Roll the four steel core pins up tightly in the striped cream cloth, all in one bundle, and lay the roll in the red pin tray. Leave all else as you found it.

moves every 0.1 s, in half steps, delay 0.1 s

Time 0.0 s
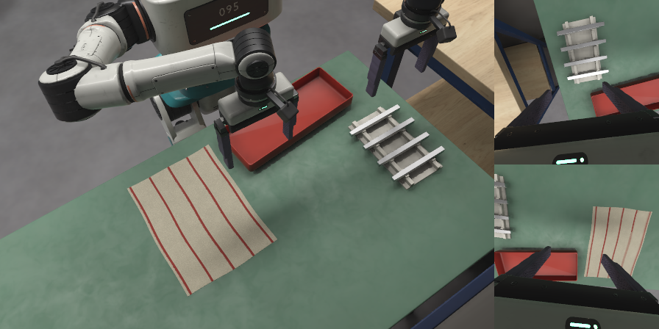C558 R495692378500600500413500451128e421635372 L573694424500600500413500451128e582617498

hold
B500500494
B502500480
R498500499 B503500463
L499500498 B504500449
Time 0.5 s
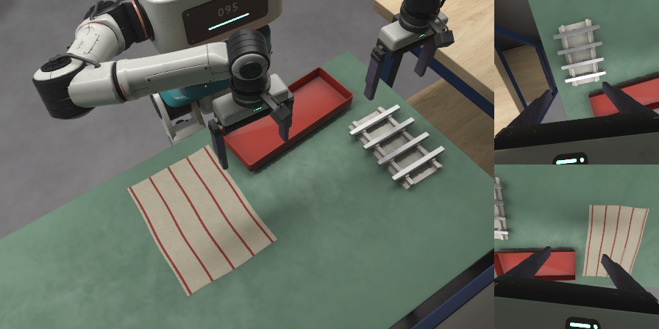C558 R489691376500600500410500457128e415635374 L570694417500600500410500457128e583617491

L497500497 B505500441
R498500499 B505500441
B504500449
B503499464
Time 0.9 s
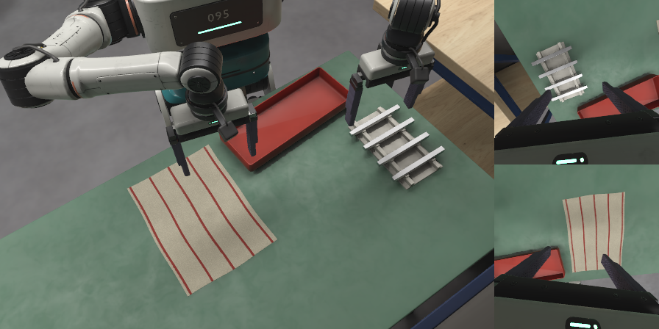C558 R469692371500600500403500474128e397635382 L556694396500600500403500474128e583617468

L501500502 B502500482
R504500501
L503500503
hold
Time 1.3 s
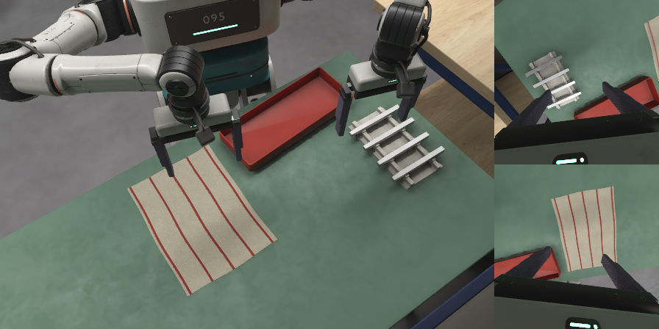C558 R468692371500600500403500476128e394635384 L555694395500600500403500476128e583617464

L500500500
hold
hold
hold
hold
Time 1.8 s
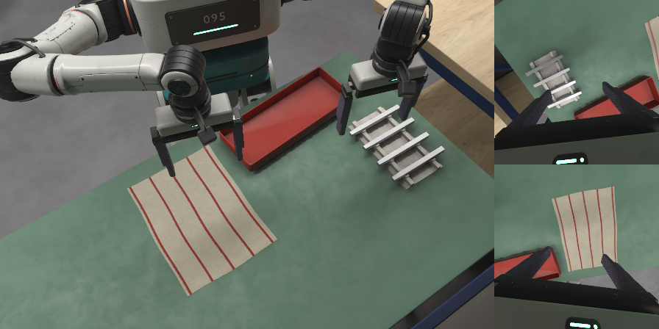C558 R468692370500600500403500476128e394635384 L555694395500600500403500476128e583617464

L502498501
L508496502
L517494507499498498500
L524492509e503496520
L530488511497498497500e503494526
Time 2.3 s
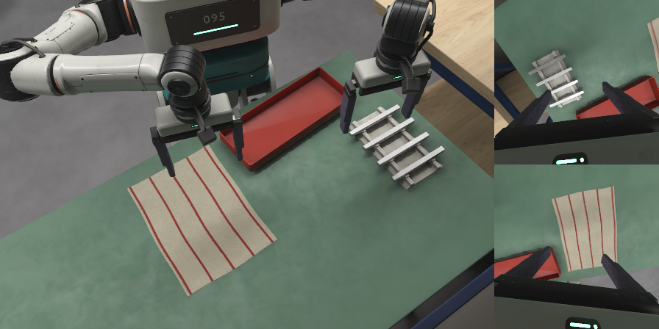C558 R468692370500600500403500476128e394635384 L558693396501600499403501475128e583617467

L535486515e506496531
L540486520497496497500e506500535
L545484524497496497500e507502542
L548484529497496497500e508502544
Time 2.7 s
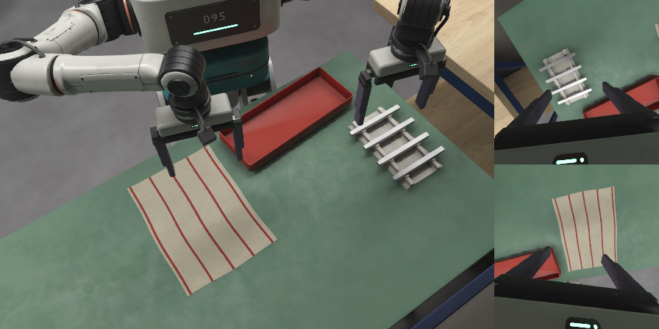C558 R468692370500600500403500476128e394635384 L567690400503600497404502473128e585617475

L549484533e509504548
L550486536498496499500e508508550
L549490539498496499500e509514553
L548492543498498501500e511518555
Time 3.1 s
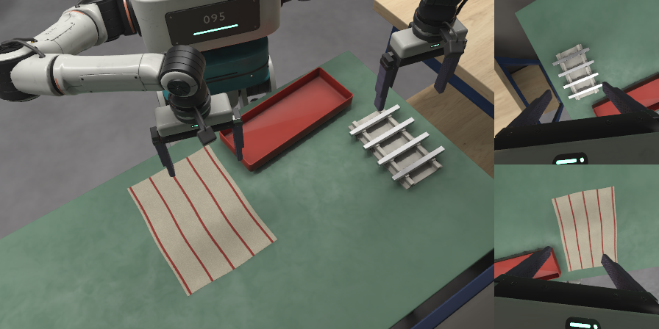C558 R468692370500600500403500476128e394635384 L579687409503600494405501470128e587619486

L543496544497500503500e511522555
L539502545497502503500e511528555
L533508545497502503500e512534551
L527512543498504506500e511538547
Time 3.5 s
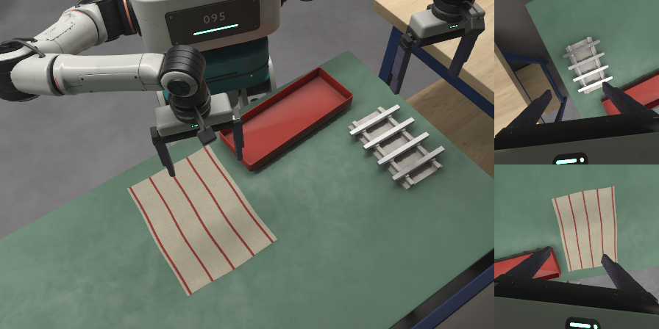C558 R468692370500600500403500476128e394635384 L587687419499600490404496471128e590626499

L520518539498508508500e513544541
L513522533497510510500e514548537
L504524530497514510500e514552531
L495528524497518510500e514554523
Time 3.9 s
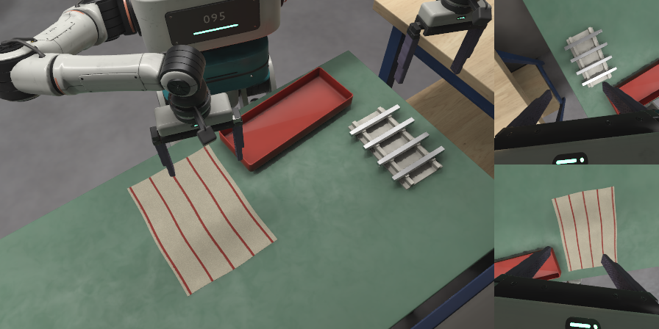C558 R468692371500600500403500476128e394635384 L589692426490599488403488481128e593637508

L489530517497520510500e514556515
L485530510497522510500e515556505
L478528504497526510500e516556496
L473526498498530508500e516552488
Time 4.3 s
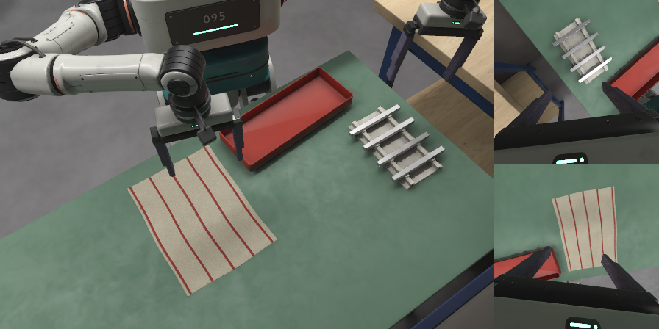C558 R468692371500600500403500476128e394635384 L585699428480597487402480500128e596650509

L469524493496532505500e516552482
L468520488495532503500e516548475
L467516486496534501500e515542469
L465512485498536501500e513532464
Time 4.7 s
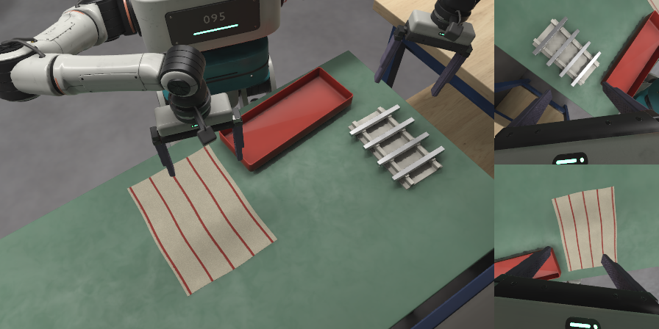C558 R468691371500600500403500476128e394635384 L579702425476596489405479522128e599660504

L467510484498536499500e511526462
L468506482497534495500e510520459
L469502485496534493500e508514459
Re499498502 L473498486496534493500e506506460
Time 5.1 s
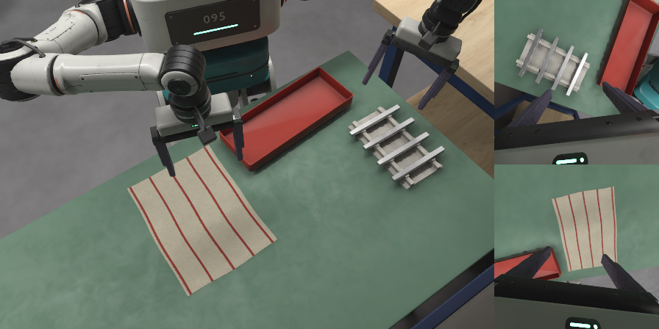C558 R468691370500600500403500476128e394635384 L572704422477597494414482547128e602664495

L477496485498534491500e503500461
Re499496502 L479492486497534489500e504492457
L483494489500530487500e500490465
L488494490499526489500e499490468
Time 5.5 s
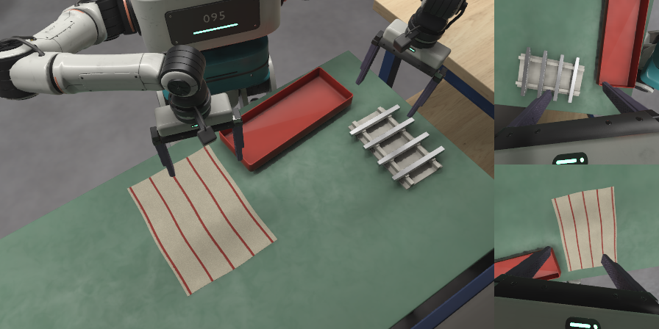C558 R467692371500600500403500476128e394634384 L567703419484599497426489567128e603663487

L490490491499524489500e500488473
L493490494500522487500e499486475
L495490494500520487500e497482474
L498492493501516490500e498484479
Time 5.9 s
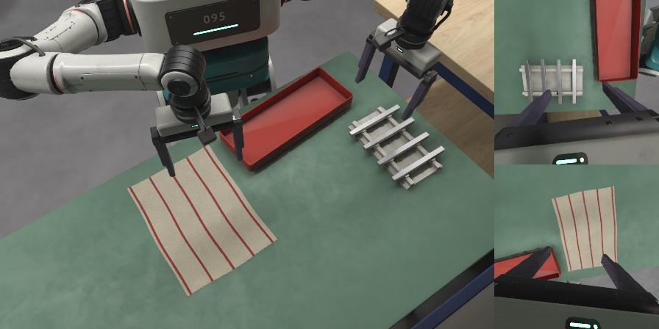C558 R468692371500600500403500476128e394634384 L566701417493600499440496580128e602660481

L497492495500514492500e498484485
L499494498500512492500e499488489
L501494498500510494500
L501496498499506496500
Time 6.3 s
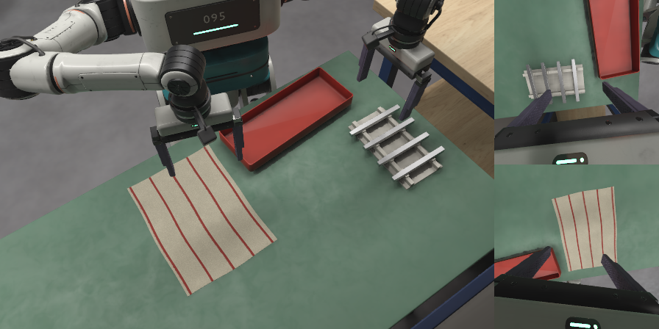C558 R468692371500600500403500476128e394634384 L565699417498600500446499584128e602657478

L501496498499504496500
hold
hold
hold
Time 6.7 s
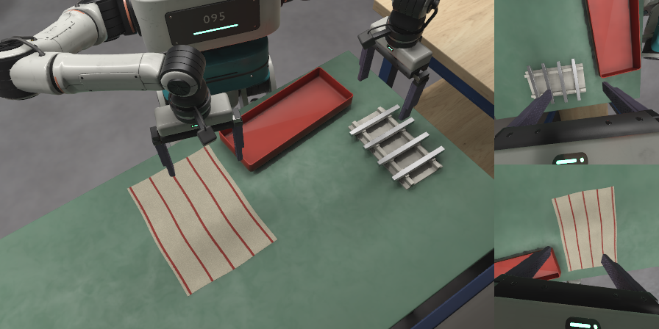C558 R468692370500600500403500476128e394634384 L565699417500600500448500585128e602657477

R478500483500504500460 L500504500500500500460
R454502466500508500460 L500508500500500500460
R433504451500510500460 L498510499502500501460
R421504443500512500500 L500510500
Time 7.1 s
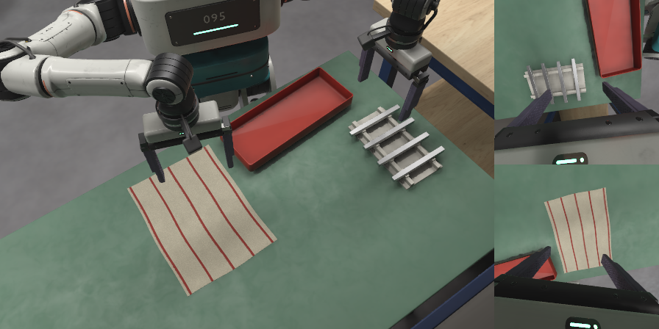C558 R457692362500600500402500482111e388636385 L565701417500600500448500585128e602658477

R414504437500514500460 L500514500
R412504437499514502460 L500516500
R412504437499512502460 L500516500500500500460
R414502437500512500471 L500516500500500500460
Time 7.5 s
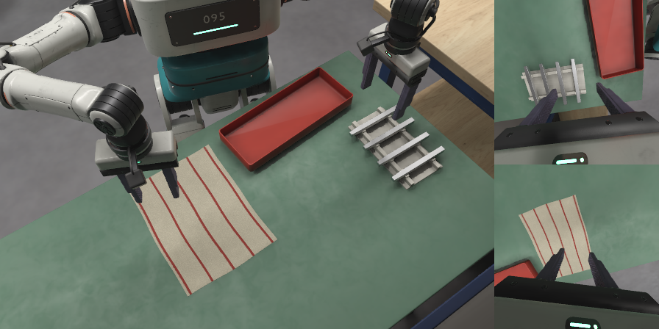C558 R437693348501600500400501491033e376641387 L565704417500600501448500585069e602658478

R414504437499514502500 L500516500500500500460
R415504435499514502500e478506510 L500516500500500500479
R417504436499514502500e485502508 L500514500
R418502438498514501500 L500512500
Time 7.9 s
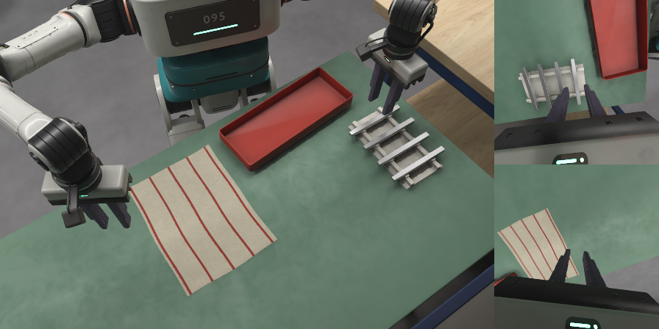C558 R421693336500600501400500501032e371643389 L565707417500600501448499585038e602659478

R431502451498510501500 L500508500
R449502462499508502500 L500508500
R473504479 L500508500
R492506493 L500506500
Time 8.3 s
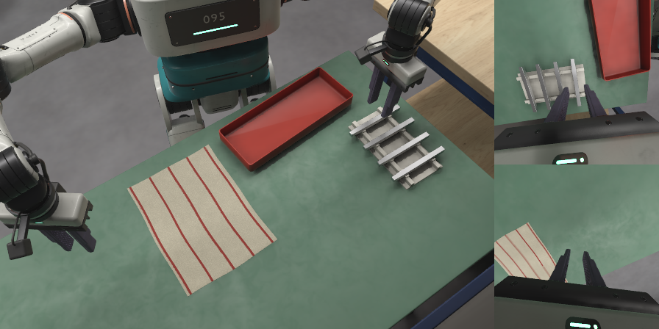C558 R410694328500600501400500507032e371644389 L565709416500600501448500585038e602660479

R501504498498500499500
hold
R500500500
hold
L502504501
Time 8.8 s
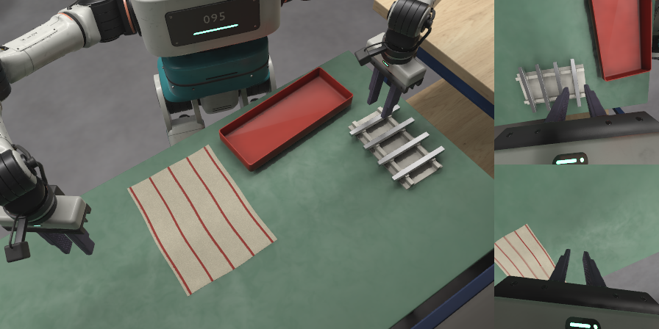C558 R410695327500600500400500507032e370644389 L565709416500600501448500585038e602660479

L508524502
L511546505
L509554505
L504550501
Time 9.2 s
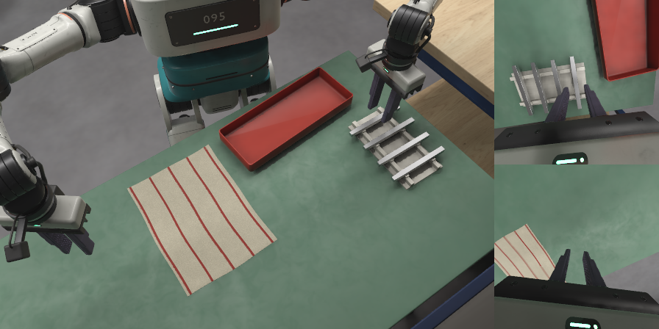C558 R410695328500600500400500507032e370644389 L567719417500600501448499585038e603662482

L500530500
L500510500
hold
L500500500
L500500500499500502462
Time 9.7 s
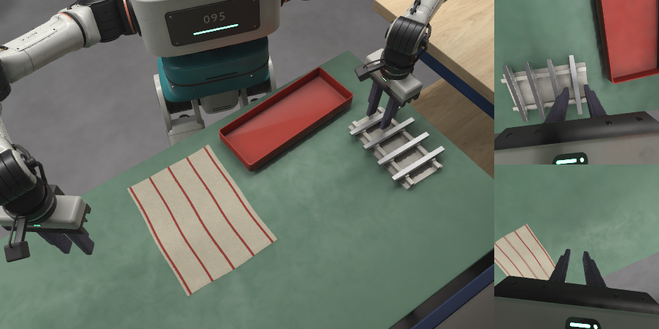C558 R410695328500600500400500507032e370644389 L567721417500600501448500585038e603663483

hold
hold
hold
hold
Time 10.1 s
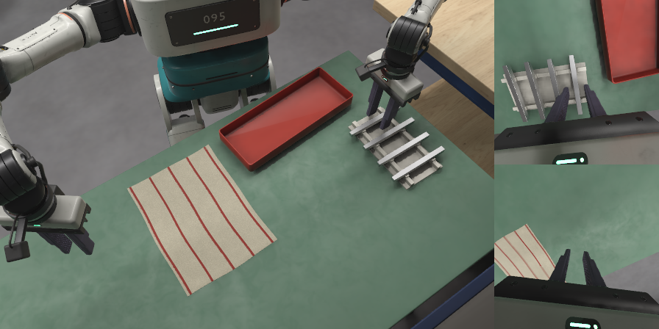C558 R410695328500600500400500507032e370644389 L567721417499600500448499585038e603663483

hold
hold
hold
hold
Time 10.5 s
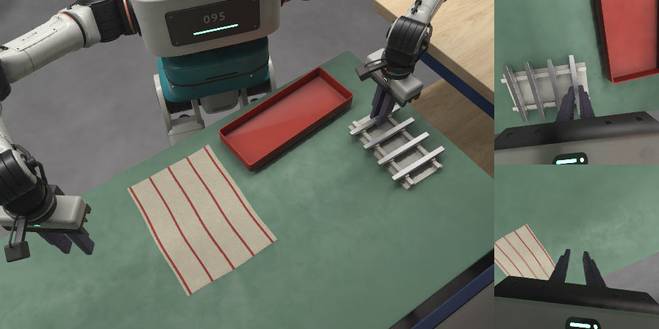C558 R410695328500600500400500507032e370644389 L567721417499600500448499585011e603663483

hold
L498472499e497486495
L489446495
L459440482
L426452468
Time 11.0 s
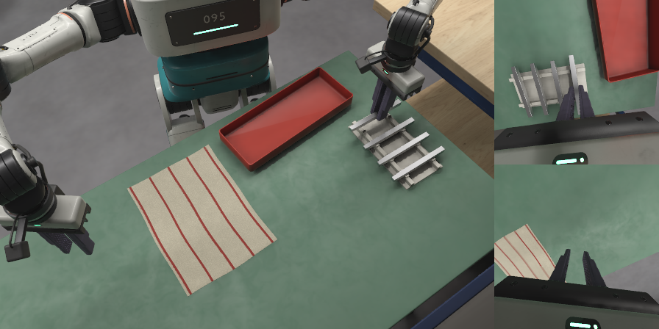C558 R410695328500600500400500507032e370644389 L561711415499600500448500585011e602660478

L400472456
L388488450500498500500
L384498449e457472383
L382498448e444470386
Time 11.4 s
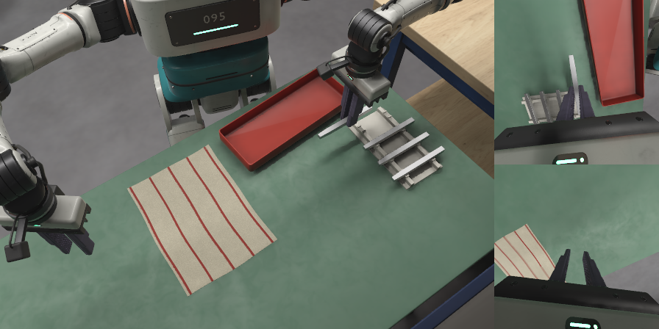C558 R410695327500600500400500507032e370644389 L540709405500600501447500585011e596654453

L382498448e437474394
L382498448e426478399
L382498448e416484404
L382498448e409488413
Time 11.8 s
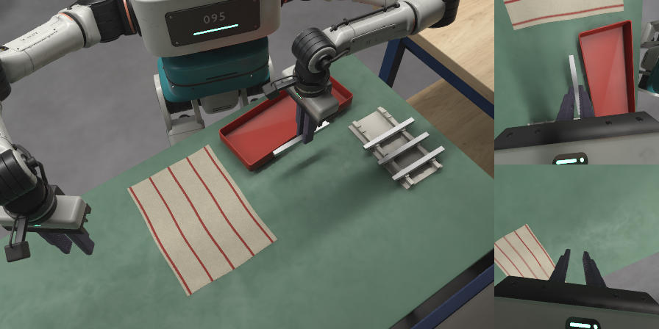C558 R410695327500600500400500507032e370644389 L514708394501600501447499585011e579649430

L382498447e402486423
L382498447
L382498447
L382498447
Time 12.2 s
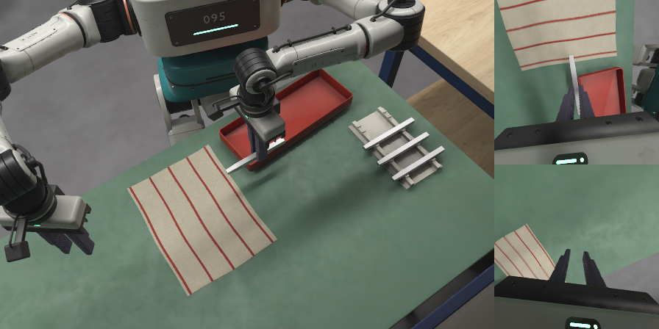C558 R410695327500600500400500507032e370644389 L488708383500600501447499585011e556647414

L382498447e382496463
L384500447e379500473
L394514450e384508483
L409532456
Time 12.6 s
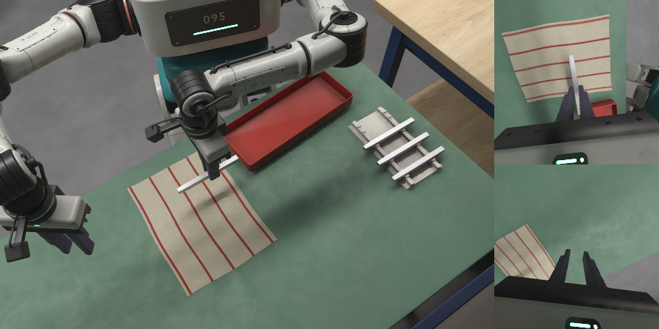C558 R409695327500600500400500507032e370644389 L461710371500600502447499585011e528647408

L444548471
L479552486
L500536494
L503516497
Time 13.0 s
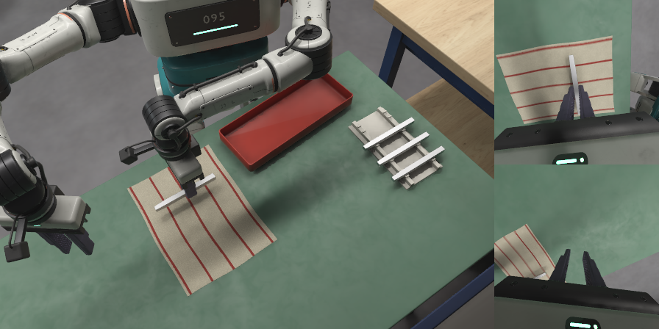C558 R410695327500600500400500507032e370644389 L455719369500600500447499585011e520653407

hold
hold
hold
hold
L500512500
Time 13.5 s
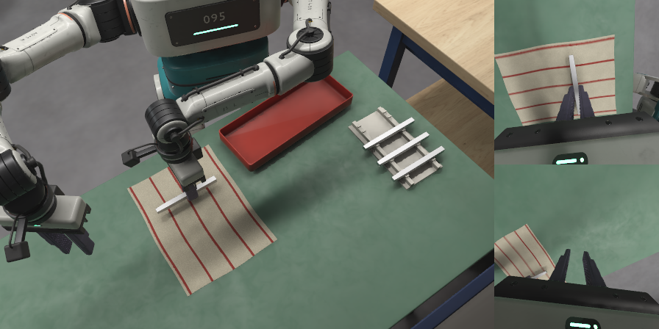C558 R410695327500600500400500507032e370644389 L456720368500600500447500585011e521653406

L500524500
L500526500
L500518500
L499510502
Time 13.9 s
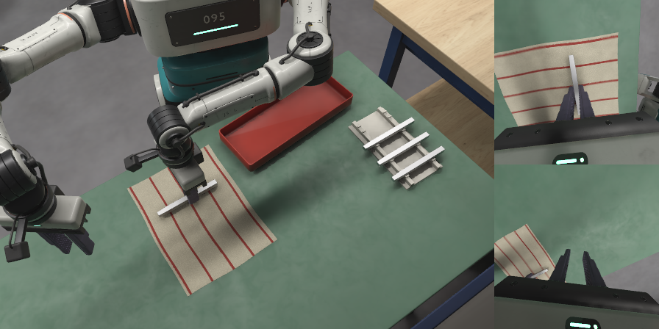C558 R410695327500600500400500507032e370644389 L456725369500600500447500585011e521656406

hold
hold
L500500500500500500527
hold
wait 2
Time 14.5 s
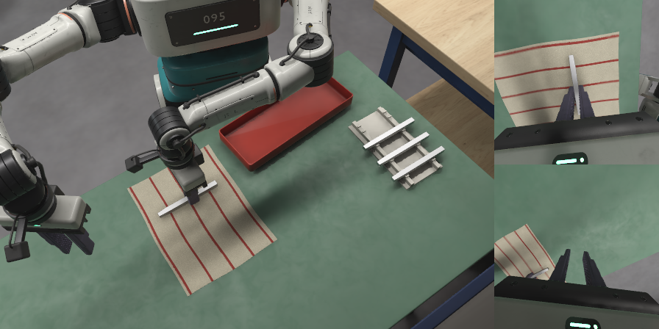C558 R410695328500600500400500507032e370644389 L456725369500600500447500585028e521656406

hold
hold
L500496500
L500474500
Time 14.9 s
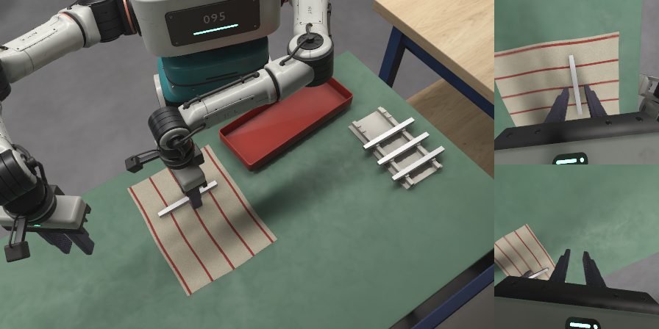C558 R410695327500600500400500507032e370644389 L456724369500600500447500585038e521656406

L502446501e500464506
L512426503
L531424509
L568450522
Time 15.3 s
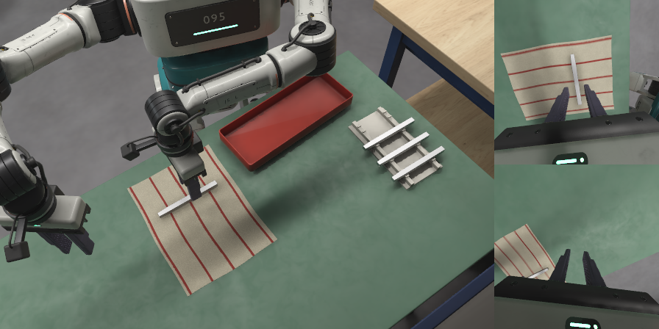C558 R409695328500600500400500507032e370644389 L459710370499600500447500585038e524648407

L603480532
L620496538e625494520
L624500539e624496532
L624502541e619500543
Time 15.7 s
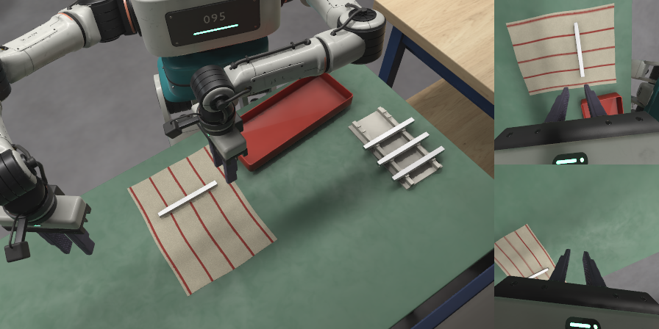C558 R410695327500600500400500507032e370644389 L483708377499600499447500585038e550646412

L624502541
L624502541
L624502541
L626502539
